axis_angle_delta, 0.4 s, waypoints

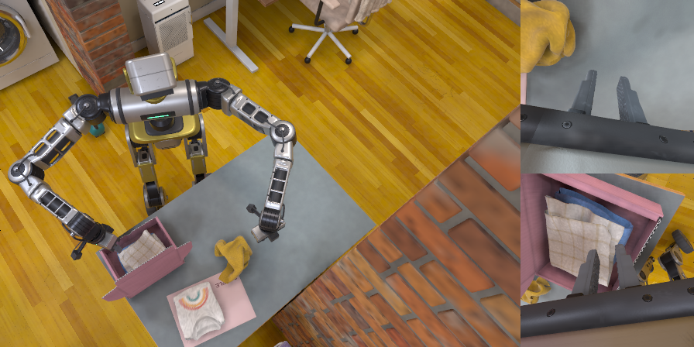R 490 -220 113, 16 25 -96, -55 -78 -29, 22. L 545 314 117, -2 5 -100, -35 94 5, 28. Base. Camera 921 86 1546, -39 16 -90, 21 97 8

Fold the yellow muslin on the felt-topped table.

right position: -2.9 1.2 2.6; rotation: -0.15 0.16 -0.98 18.5
left position: 0.0 0.0 0.0
base: 0.0 0.0 0.0
